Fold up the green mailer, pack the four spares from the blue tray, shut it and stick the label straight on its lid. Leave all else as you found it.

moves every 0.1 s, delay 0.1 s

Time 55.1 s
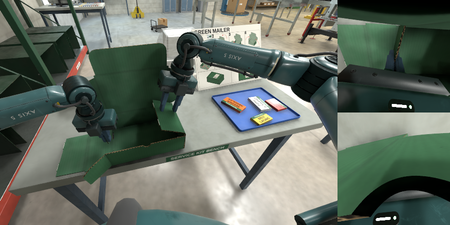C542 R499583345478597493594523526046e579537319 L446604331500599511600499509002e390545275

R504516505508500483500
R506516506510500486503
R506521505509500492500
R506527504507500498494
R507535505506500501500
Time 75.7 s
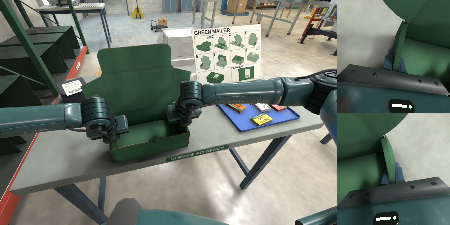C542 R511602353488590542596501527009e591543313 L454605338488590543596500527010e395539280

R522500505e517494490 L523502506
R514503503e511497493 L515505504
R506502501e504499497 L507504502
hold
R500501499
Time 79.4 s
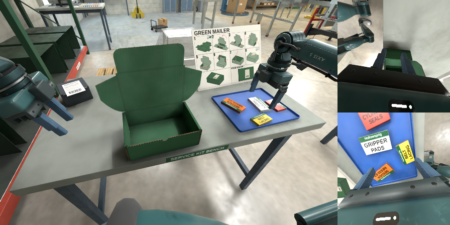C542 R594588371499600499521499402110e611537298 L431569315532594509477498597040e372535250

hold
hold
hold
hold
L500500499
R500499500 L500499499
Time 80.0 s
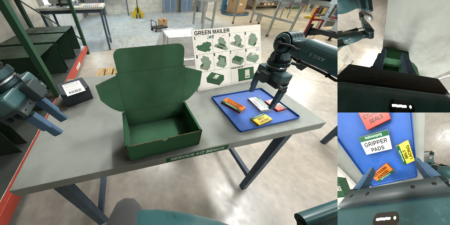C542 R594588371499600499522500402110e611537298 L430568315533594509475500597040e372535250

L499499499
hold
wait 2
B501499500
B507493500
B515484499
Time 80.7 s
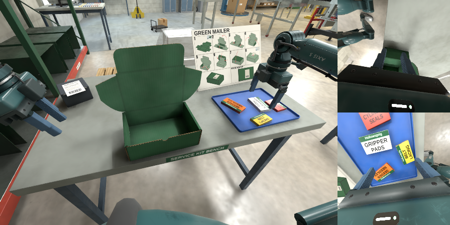C542 R594588371500600500522500402110e612537299 L430568315533594509475499597040e372535250

B522478498
B522478498
B517483499
B508491500
hold
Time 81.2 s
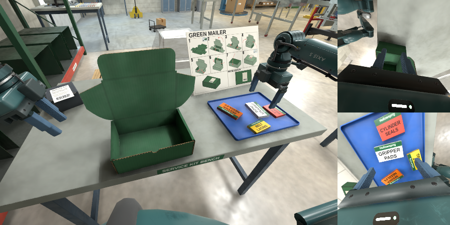C542 R594588371499600499522499402110e611537298 L430568315533594509475500597040e371535249

hold
hold
hold
hold
hold
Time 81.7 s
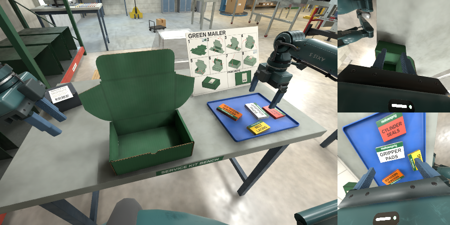C542 R593588371499600499522500402110e611537298 L430568315533594509475499597040e371535249

R505515503
R510530506
R510538506500500499500
R506536504
R502528502
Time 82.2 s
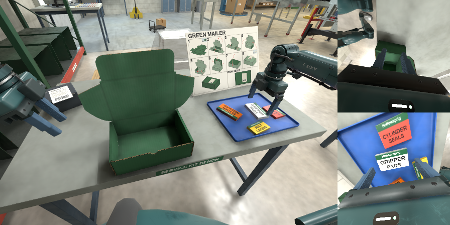C542 R597602373500600499522499402110e610541299 L430568315533594509475499597040e371535249

R501519500
R500509500
R500503500
R500500500
R500500500500501500496
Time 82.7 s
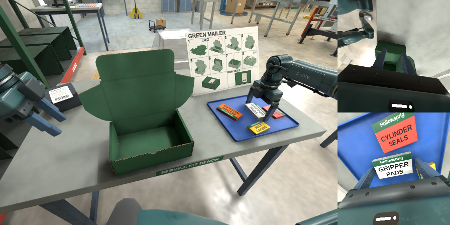C542 R597607373500600500522500402110e609543300 L430568315533594509475499597040e371535249

hold
R500500500500500500496
hold
R500500500500500500496
hold
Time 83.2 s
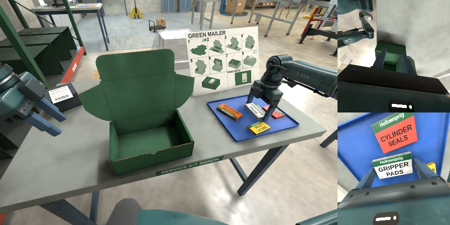C542 R597607373500600500521500402098e609543300 L430568315533594509475499597040e371535249

R500500500500500500496
hold
R500500500500500500496
hold
R500498500500500500496
R500489500500500500505
R500479500
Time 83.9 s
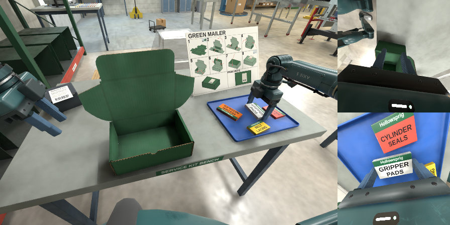C542 R597606373500600499521499402093e609542300 L430568315533594509475499597040e371535249

R500474500
R500475500
R500485500
R500494500
hold
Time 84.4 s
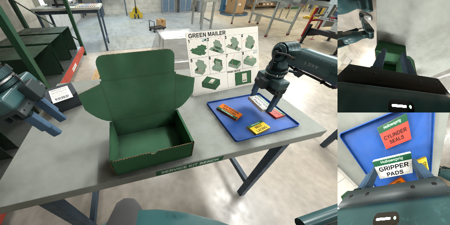C542 R597596373500600500521500402093e610539299 L430568315533594509475499597040e371535250

hold
R489478495
R478458488500499500500
R467455481
R460467476500499501500
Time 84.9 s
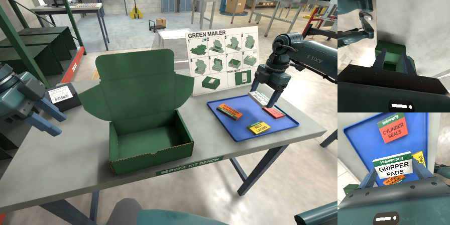C542 R591584370501600500522500402093e612536297 L430568315533594509475499597040e371535250

R453481473
R450491470499499501500e502495497
R447498469499499500500
R447500469499499500500
R446500468
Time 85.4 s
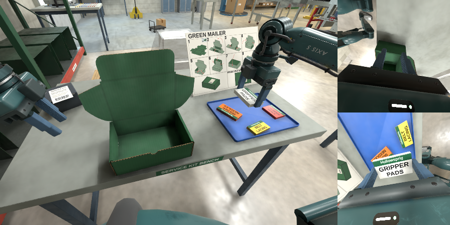C542 R566577355501600501524500403093e612534297 L430568315533594509475499597040e371535250

R447500469500499501500
R446500470500498501500
R445501472e479495519
R443500477
R442500482
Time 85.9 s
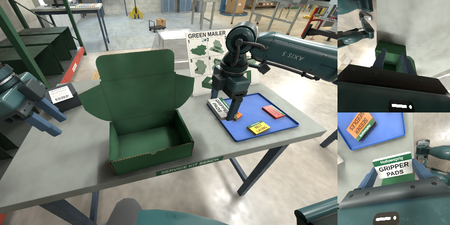C542 R537577339501600500526500403093e601532307 L430568315533594509475500597040e371535250

R441500487
R440501490
R440503492500499500500
R442508493e450498518
R453524494
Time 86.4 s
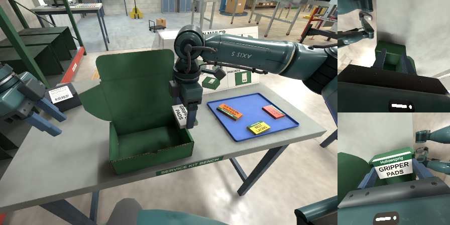C542 R505578333501600500526499404093e576531320 L430568315533594509475499597040e371535250

R466540496
R482553498
R494555500
R500543500
R501526500
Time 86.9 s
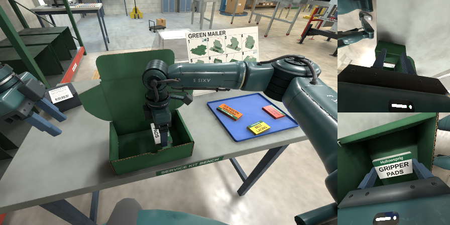C542 R493601331501600499526499403093e567543322 L430568315533594509475499597040e371535249

R501513500
R501508500501500500511
hold
R501501500500500500500
R500500500
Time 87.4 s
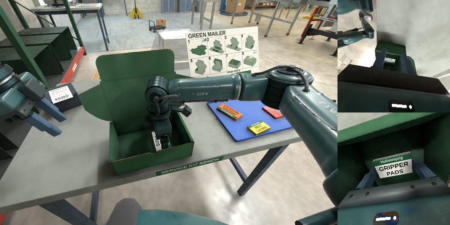C542 R493607331500600500526500403104e567545321 L430568315533594509475499597040e371535249

R500500500
hold
hold
R500480500
R500460500
R499450500
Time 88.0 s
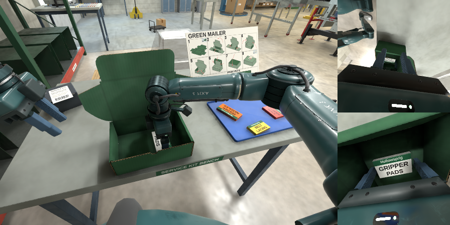C542 R493601331500600500526500403104e568541322 L430568315533594509475500597040e371535249

R502452500499501500496
R513456502499508500500
R527462504500515500496
R543476506500518500496
R554490507500519500496e550494483
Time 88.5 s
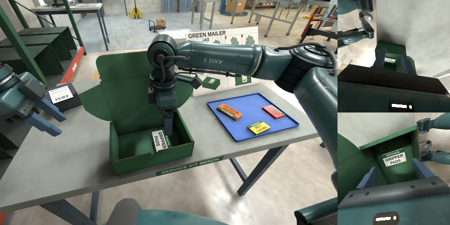C542 R501578332500600500512500401096e578532319 L430568315533594509475499597040e371535249

R560498508500519500496
R559501510500519499496
R557503516499519499496
R554505524499519500496
R549508533500519500496
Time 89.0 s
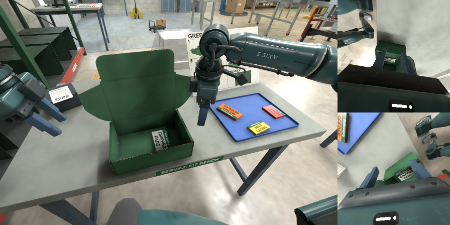C542 R532578339500600500477500403085e601533307 L430568315533594509475499597040e371535249

R542510541500519499496
R537511546500518499496
R535511548500518499496
R535511549501519499496
R532511547501519499496e487501510
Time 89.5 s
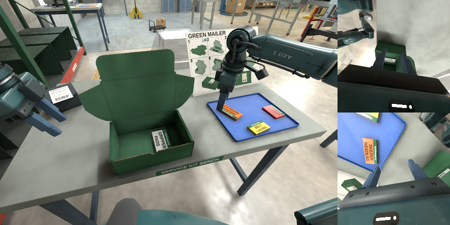C542 R553583362500600499445499417076e602535306 L430568315533594509475499597040e371535249

R525509536501518499496e487499509 Le500497500
R516506524501517499496
R507502513501511499496
R501500505501504500497
hold
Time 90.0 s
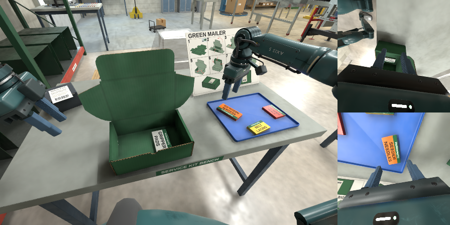C542 R563586376500600499424499435066e598535309 L430568315533594509475499597040e371534249

hold
hold
R503511496
R507523491500501500500
R508529490
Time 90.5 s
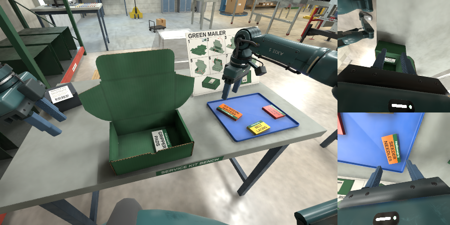C542 R564589374500600500424500435066e600537308 L430568315533594509475499597040e371534249

R506528491500501500500
R504528494
R503528497
R501523499
R499515500
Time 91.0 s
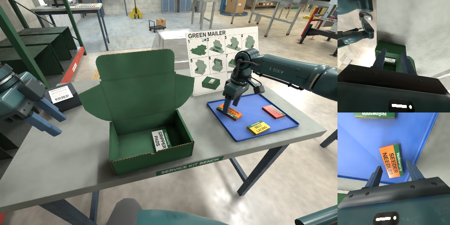C542 R566604371500600500423500436066e602542306 L430568315533594509475499597040e371534249

R499507500
hold
hold
R500500500500501500496
hold
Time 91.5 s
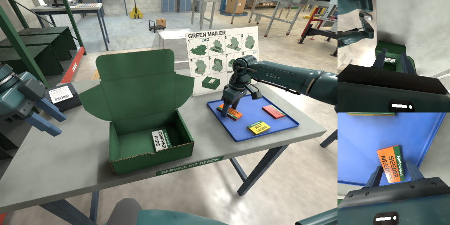C542 R566607371500600500423500436066e602543306 L430568315533594509475499597040e371534249

R500500500500500500496
R500500500500499500496
R500500500500500500496
R500500500500500500496
R500500500500500500496
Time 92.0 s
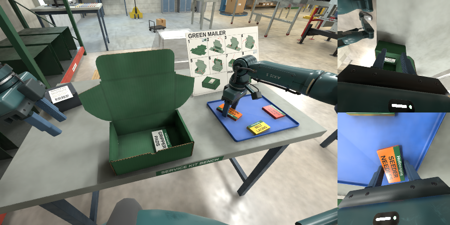C542 R566607371500600500423500436054e602543306 L430568315533594509475499597040e371534249

R500500500500500500496
R500500500500500500496
R500500500500500500496
hold
R500500500500500500496
R500498500500500500505
R500489500
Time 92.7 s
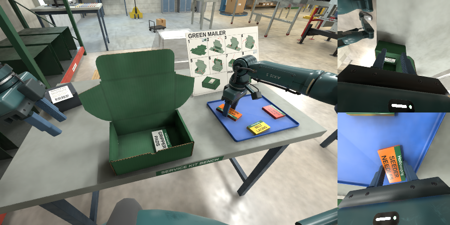C542 R566607371500600500423500436049e602543306 L430568315533594509475499597040e371534249

R500478500
R500473500
R500475500
R500485500
R500495500
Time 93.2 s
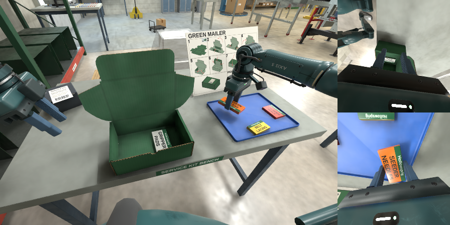C542 R566596371500600500423500436049e603539306 L430568315533594509475499597040e371534249

hold
hold
R494476494500489500500
R487455487500477500500
R478453476500473500500
R471468467499473500500e505486495
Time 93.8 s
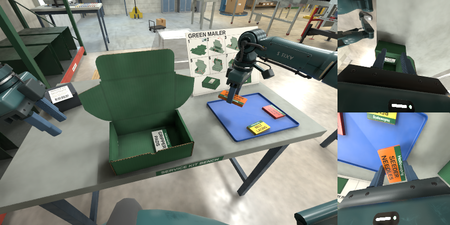C542 R561582366500600501442501418049e604535304 L430568315533594509475499597040e371534249

R465482461499472500500
R462492457499472501500
R459498456499473501500
R457500458499473500500
R452501464499472500500
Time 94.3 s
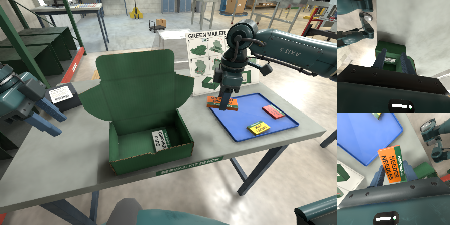C542 R541577344500600501490501401049e604533305 L430568315533594509475499597040e371534249

R448501470499473501500
R444500478499477501500e465495523
R442500484499483500500
R441501488500491500500
R443506490
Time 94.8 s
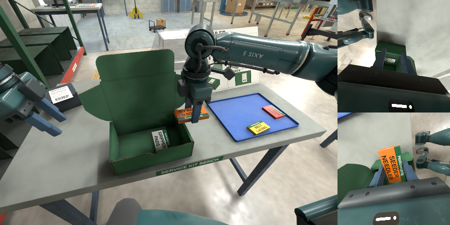C542 R511577332501600500526500403049e584531317 L430568315533594509475499597040e371534249

R449517492
R458531493
R476545496
R491552498
R500542500
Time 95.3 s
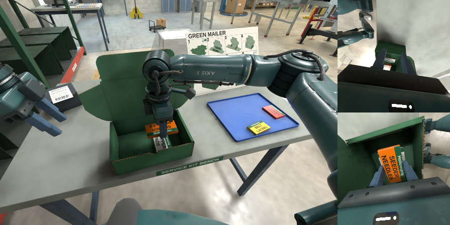C542 R493595330500600500526500403049e568539322 L430568315533594509475499597040e371534249

R501526500500499500500
R501513500
R501509500500500500510
Re501498500
R500501500
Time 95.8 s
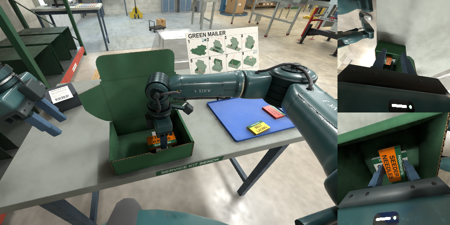C542 R493603330500600500526500403059e568543321 L430568315533594509475499597040e371534249

hold
hold
hold
R500482500
R500465500
R500456501
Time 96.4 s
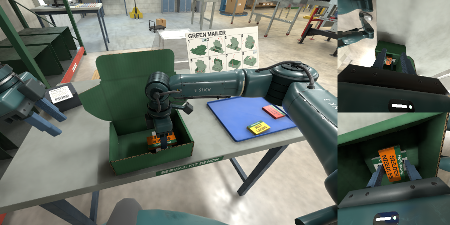C542 R493598329500600500526500403059e568539322 L430568315533594509475499597040e371534249

R502458501500500500532
R514460503
R528466504500499500500
R543479507
R552492509499499500500
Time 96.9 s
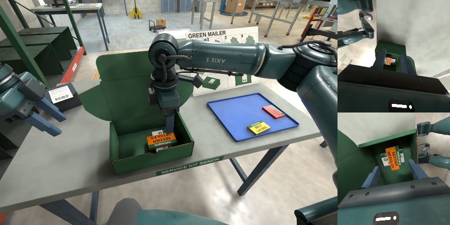C542 R502578331500600501527501404087e578531319 L430568315533594509475499597040e371534249

R557499510
R558500510
R557501511500499499500
R557502513e539502473
R556504516500499500500e535501472
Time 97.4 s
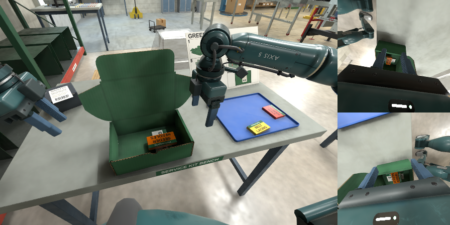C542 R532577336500600500528500404091e602533306 L430568315533594509475499597040e371534249

R555505519500499500500
R554506521
R553507522500499499500
R553507523
R553507523500499499500
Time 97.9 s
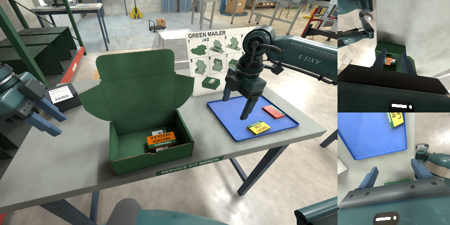C542 R561580347500600500530500405091e615535294 L430568315533594509475499597040e371534249

R554506523
R553506522500499500500
R553507522
R554507522
R553506523501499499500
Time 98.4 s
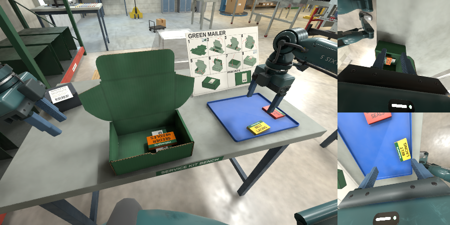C542 R589584359499600499531500405091e617537290 L430568315533594509475499597040e371534249

R550506522e494498506
R539505517500499499500e494497508 Le501502501
R526503511
R512501506
hold
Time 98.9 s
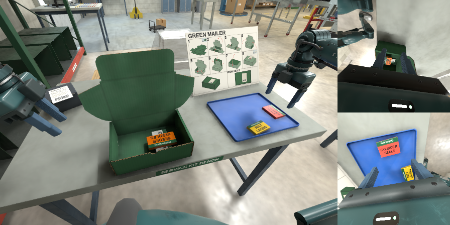C542 R610586368500600499533499405091e615536293 L430568315533594509475500597040e371535249

R500500501
hold
hold
R505510504
R510521507500499500500
R512527508
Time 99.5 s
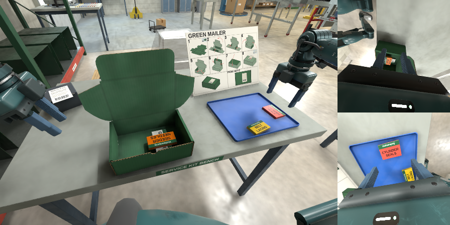C542 R612589369500600500533500405091e614537295 L430568315533594509475499597040e371535250

R510527507
R506528505
R503528502
R502522501
R501514500
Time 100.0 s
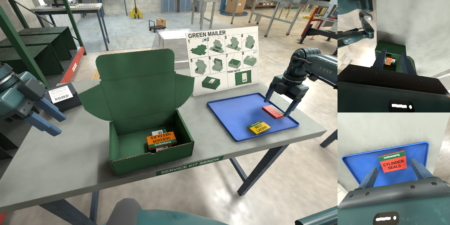C542 R615604372500600499533499406091e611542297 L430568315533594509475499597040e371535249

R500507500
hold
hold
R500500500500500500496
hold
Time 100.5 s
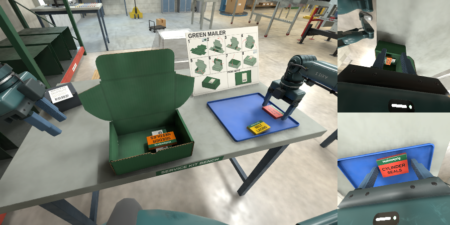C542 R616607372500600500533500406091e611543298 L430568315533594509475499597040e371535249

R500500500500500500496
R500500500500500500496
hold
R500499500500500500496
hold
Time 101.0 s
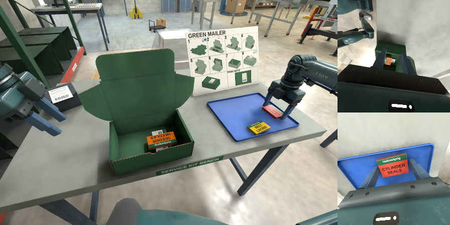C542 R616606372500600499533500406080e611543298 L430568315533594509475499597040e371535249

R500500500500500500496
hold
R500500500500500500496
hold
R499500500500500500496
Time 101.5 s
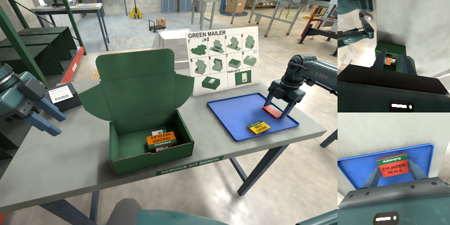C542 R616606372500600499533500406074e611543298 L430568315533594509475499597040e371535249

hold
R500500500500500500496
R501498500500500500505
R500489500
R500479500
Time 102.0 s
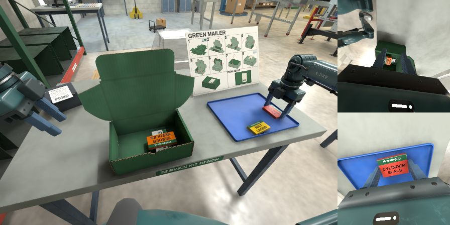C542 R615605372500600500533500406073e611542297 L430568315533594509475499597040e371535249

R500474500
R500475501
R500485500
R500495500
R500500500
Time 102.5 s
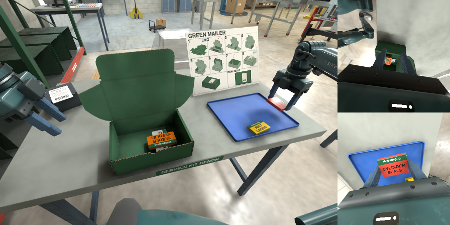C542 R616595372500600500533500406073e612539297 L430568315533594509475499597040e371535249

hold
R498497499
R488480495500501500500
R476462490
R465458485500501500500
R458467482500502500500
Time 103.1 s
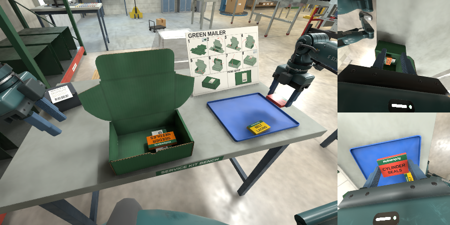C542 R609585369500600500532500405073e615536294 L430568315533594509475499597040e371535249

R451481479
R447491477500501501500e504495494
R445497476499501501500
R445499476499502501500
R445500476
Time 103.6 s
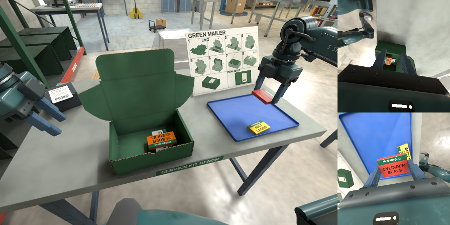C542 R582577357501600500530500405073e616534292 L430568315533594509475500597040e371535249

R445500476
R444501475499501501500
R445501476
R445500476500502501500
R444500477e477495522
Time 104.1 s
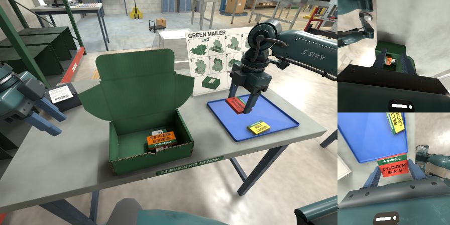C542 R553577344500600500528500404073e610534299 L430568315533594509475499597040e371535249

R444500480e473493524
R443500482
R443500485
R442500487
R442501490
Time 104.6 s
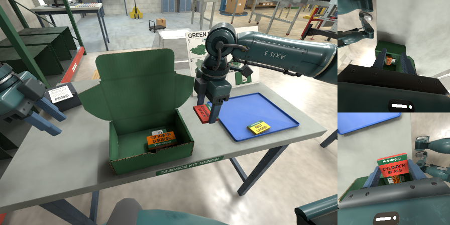C542 R523577335500600500527500404073e592531313 L430568315533594509475499597040e371535249

R442503491500501500500
R445511491
R452521492
R469538495e474514507
R487549498
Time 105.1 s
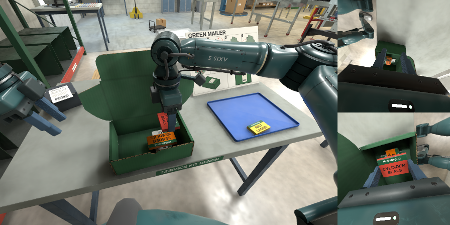C542 R495583330501600499526499403073e569534321 L430568315533594509475499597040e372534249

R498541499
R501525500
R501513500
R501509500500499500511
hold
